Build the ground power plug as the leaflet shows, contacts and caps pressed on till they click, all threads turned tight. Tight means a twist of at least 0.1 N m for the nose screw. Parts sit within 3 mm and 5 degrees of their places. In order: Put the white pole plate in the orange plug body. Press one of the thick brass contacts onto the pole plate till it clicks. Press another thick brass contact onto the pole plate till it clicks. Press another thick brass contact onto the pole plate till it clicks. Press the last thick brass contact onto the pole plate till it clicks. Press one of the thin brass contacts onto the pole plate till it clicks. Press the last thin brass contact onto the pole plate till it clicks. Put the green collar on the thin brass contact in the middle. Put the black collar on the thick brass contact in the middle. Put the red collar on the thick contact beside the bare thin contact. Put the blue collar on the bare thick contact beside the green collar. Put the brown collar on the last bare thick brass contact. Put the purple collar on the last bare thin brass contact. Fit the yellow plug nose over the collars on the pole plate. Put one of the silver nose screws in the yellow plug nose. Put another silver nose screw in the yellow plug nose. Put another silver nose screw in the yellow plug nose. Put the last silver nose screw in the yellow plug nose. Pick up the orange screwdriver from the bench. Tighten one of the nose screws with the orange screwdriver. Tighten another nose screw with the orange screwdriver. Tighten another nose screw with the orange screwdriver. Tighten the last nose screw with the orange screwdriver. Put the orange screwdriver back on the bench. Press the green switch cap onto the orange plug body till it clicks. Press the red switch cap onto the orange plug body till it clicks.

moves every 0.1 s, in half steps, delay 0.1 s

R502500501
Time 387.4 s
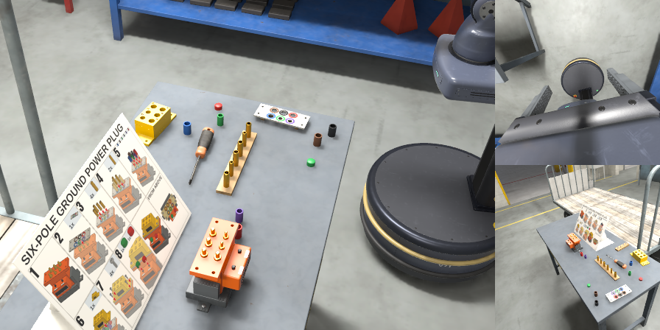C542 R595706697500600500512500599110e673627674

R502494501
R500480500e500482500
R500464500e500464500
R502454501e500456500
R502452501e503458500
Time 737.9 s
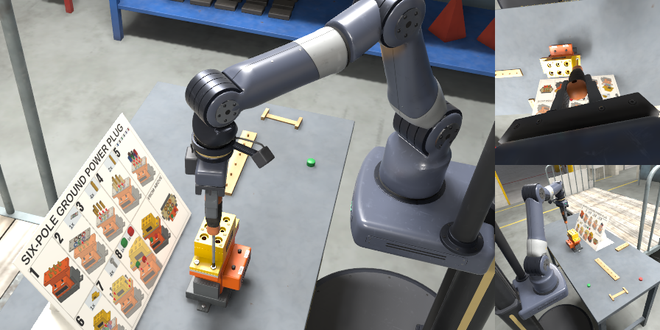C542 R494698431500600500494500400031e565625476

R499506504
R500510503
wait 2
R502502504
R500496503
R501496498
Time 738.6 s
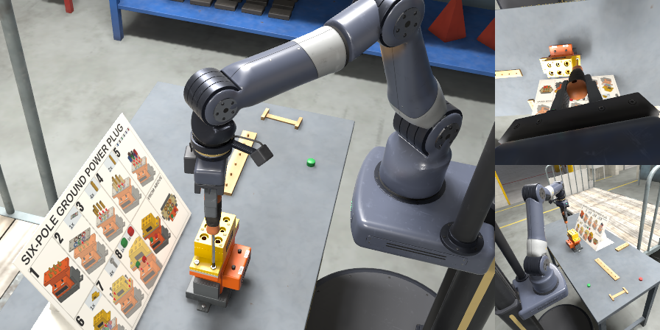C542 R494698431500600499494499400031e565625476

R501500496
R501506496
R501510498
hold
hold
R503504500
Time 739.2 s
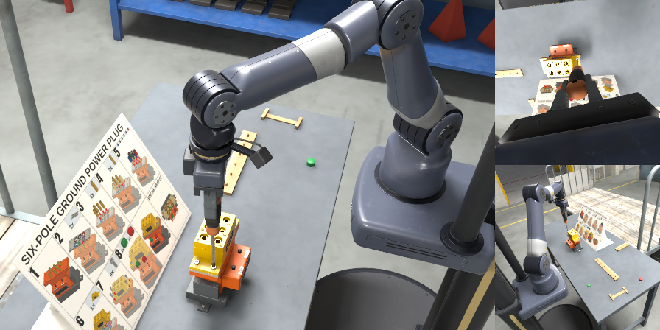C542 R494698430501600501494501400031e564625475

R502496501
R498496506
R494500508
R497506508
R498510506
R499510504
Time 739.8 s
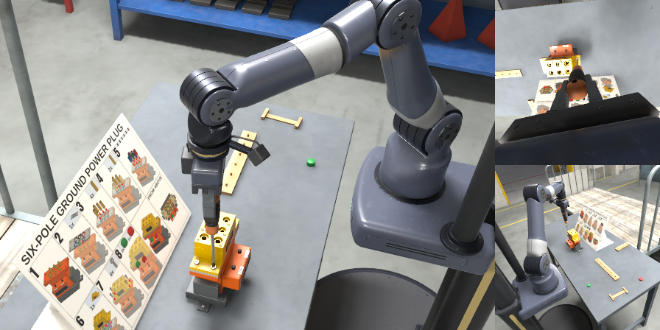C542 R493698431502600499494499400031e563625476

hold
hold
R498502503
R499496502
R506496499
R512498497
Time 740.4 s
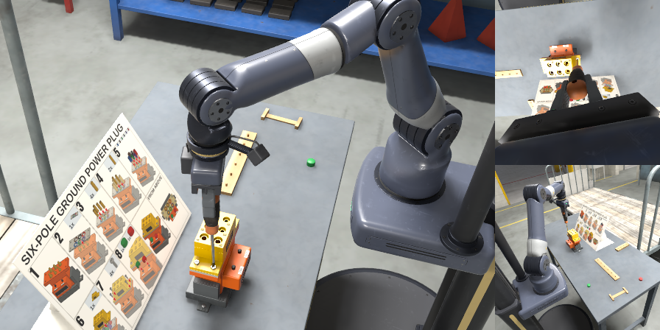C542 R493698431502600500494500400031e563625476

R512504497
R508510499
R506512499
hold
hold
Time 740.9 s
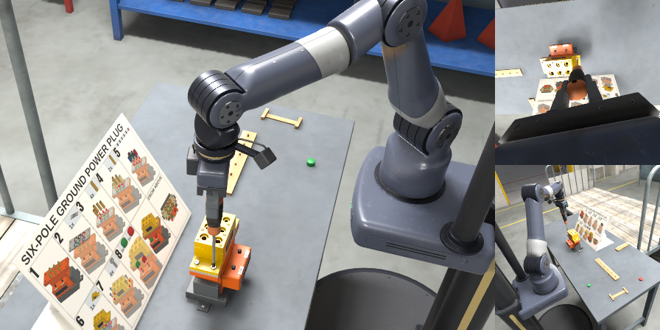C542 R495698430499600501494501400031e565624476

hold
R504504501
R502496501
R496496502
R490500503
R492506501
R497510500
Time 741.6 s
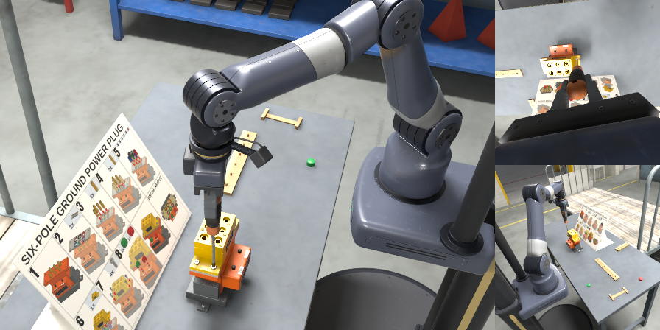C542 R494698430501600500494500400031e564625476

R497510500
hold
hold
hold
R500502500
R500496500
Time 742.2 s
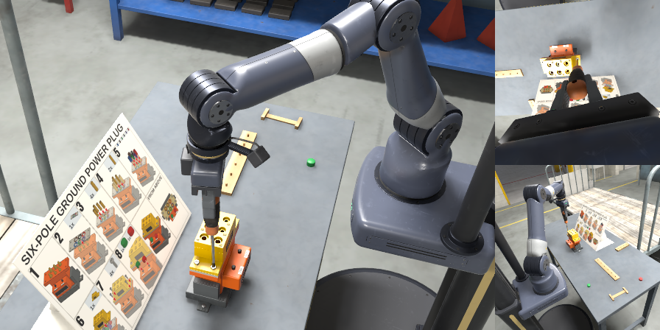C542 R493698430502600500494501400031e563626475

R508496503
R512498507
R512504507
R509510504
hold
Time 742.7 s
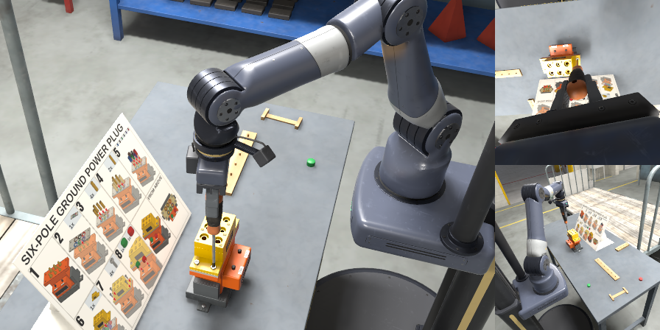C542 R495698431499600499494499400031e566624477

R505512504
hold
hold
R502510501502496494500
R502506501502492494500
R505496504501494496500
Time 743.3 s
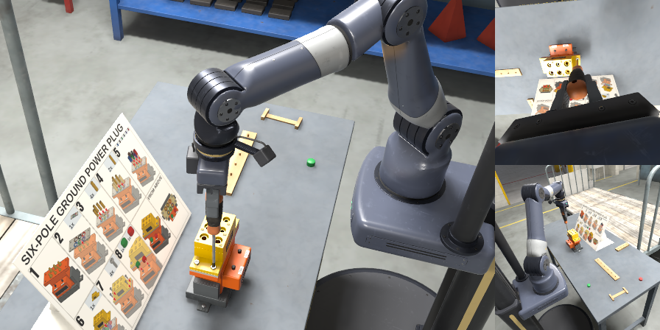C542 R495698431499600499496499400031e565624477

R506488505500500497500
R504482505500518497500
R497484500501536498500
R496488499501548498500
R497494500500552500500
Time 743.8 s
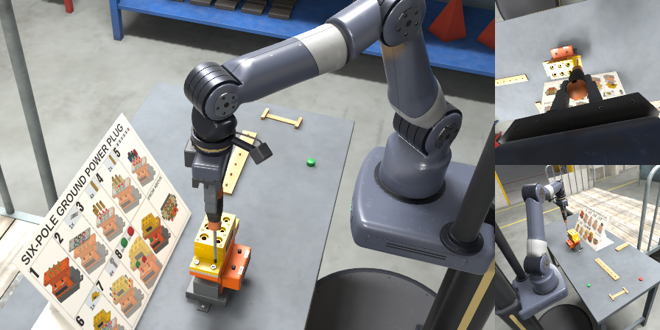C542 R495696431501600500484500401031e565624477

R500500503500540500500
R503504500502524501500
R503504500502510501500
hold
hold
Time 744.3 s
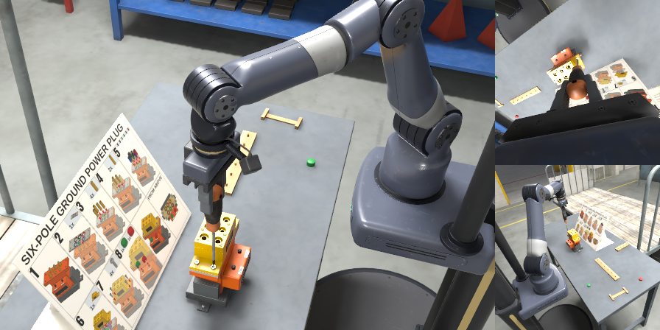C542 R494696431501600500455501411031e565625476

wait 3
R502504501
R500510503
R500512503
R503510502
R503506502
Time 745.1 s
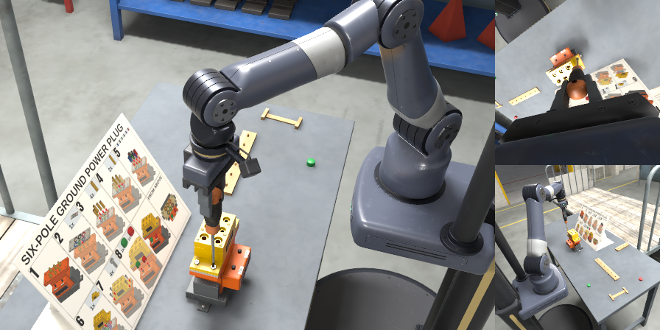C542 R494698431501600500455501411031e564625476

hold
R499504504498502499500
hold
R502504501500500500500
R503504500502506501500
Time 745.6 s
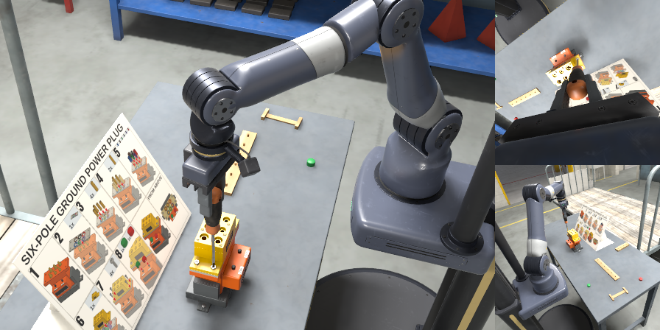C542 R494698431501600500454500411031e564625476

R503504502500546500500
R505504504500588500500
R505504504500606500500
R505502504500610500500
R506502502500610500500
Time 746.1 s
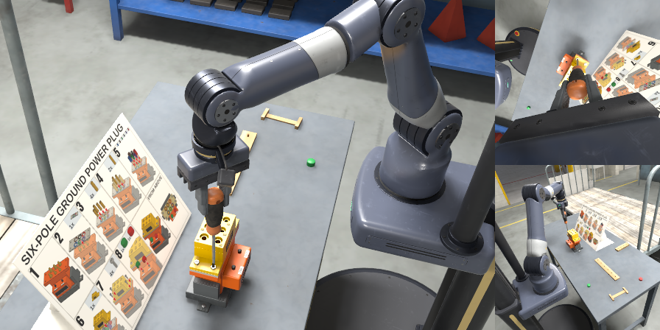C542 R495698431500600500415500447031e565625476

R504502501500610500500
R504502501500608500500
R506502499500610500500
R504502498500610500500
R502502501498610499500
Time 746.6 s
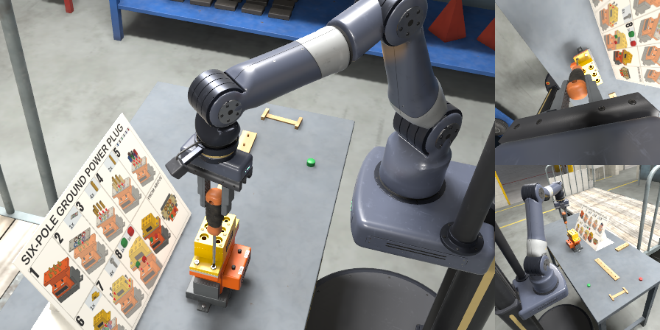C542 R496698431500600500411500546031e566624477

R502502501498610499500
R501502498500610500500
R500502497501610498500
R501502498500610500500
R498502499500610500500
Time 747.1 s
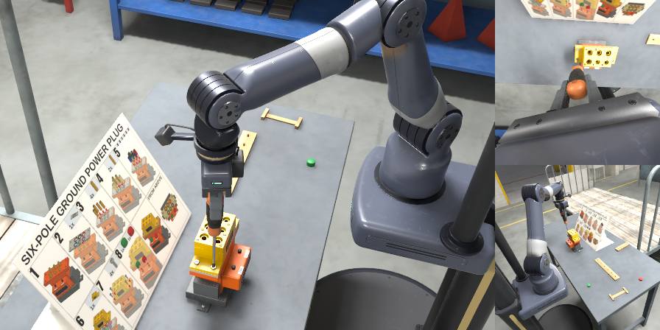C542 R496699430501600500503500600031e565624476

R498502499500610500500
R498502499500610500500
R499502502500610500500
R499502502500610500500
R498502503500610500500
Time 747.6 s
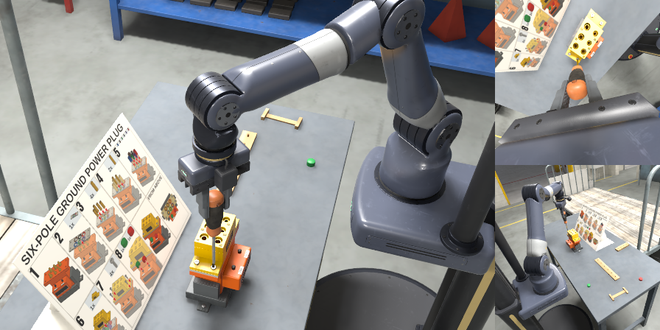C542 R495699429501600500587499549031e565625475

R498502503500610500500
R498502503500610500500
R499502504500610500500
R499502504500604500500
R499502504500564500500
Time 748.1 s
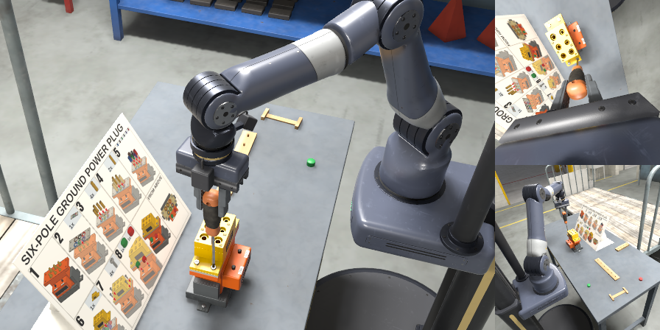C542 R494699430500600500591500459031e564625476

R500502503500524500500
hold
hold
R500496503500510500500
R500490503
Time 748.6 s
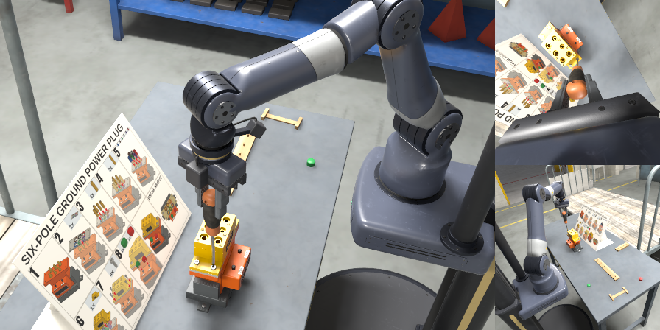C542 R494699430501600500575499434031e564625476

R502488501500462500500
R506492502499410502500
R507498500499386502500
R504498498500382500500
R503498500500382500500
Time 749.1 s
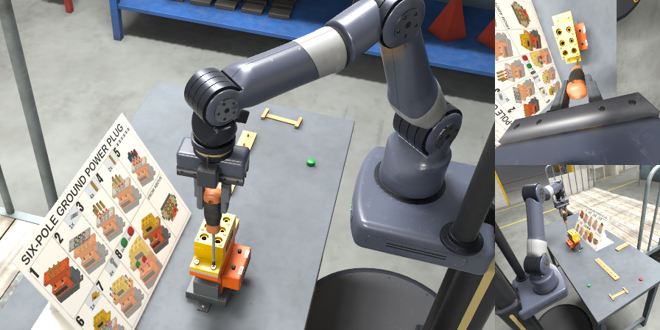C542 R495697430500600500600500491031e565625476

R504498501500382500500
R508498503499380502500
R506498502500380500500
R505498504500382500500
R502498504500382500500
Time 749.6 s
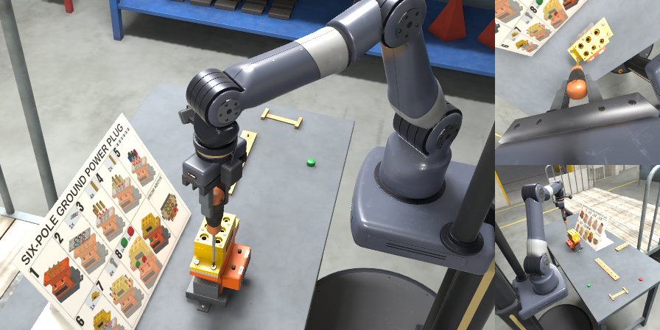C542 R495697430500600500561500580031e565624476

R504498505500382500500
R504498505500382500500
R504498508499380502500
R502498507499382502500
R499498504500382500500
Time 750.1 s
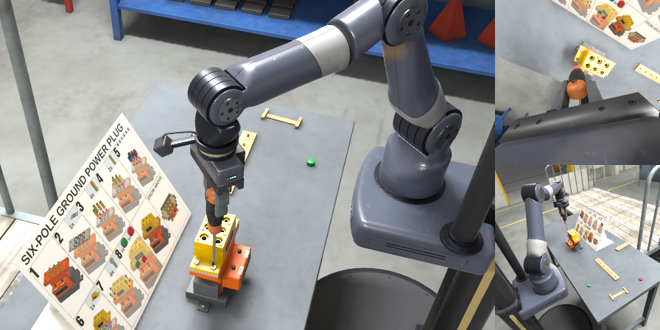C542 R496697431500600500445500584031e566624477

R498498503500382500500
R499498504500382500500
R499498504500382500500
R499498504499380502500
R498500503499382502500
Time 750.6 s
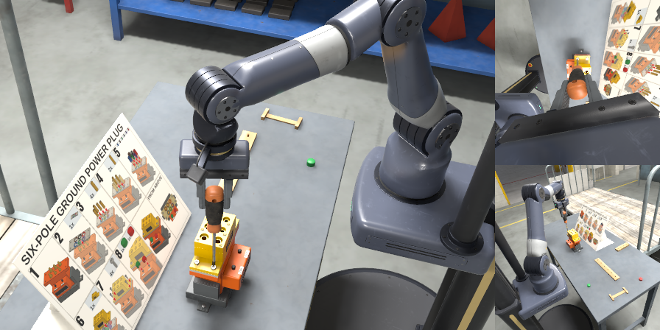C542 R495697431501600500401501487031e565624477

R497498500500380500500
R497500500500388500500
R502506501499420502500
R503510502499466502500
R502506501500534500500
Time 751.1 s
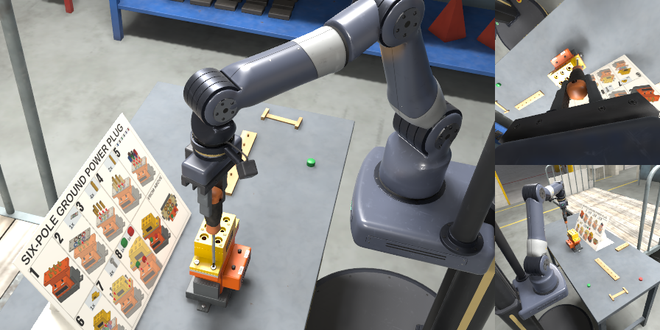C542 R494698431500600500449500414031e565625476

R502502501501590498500
R506502502500616500500
R506502502500620500500
R506502502500620500500
R506502499500622500500
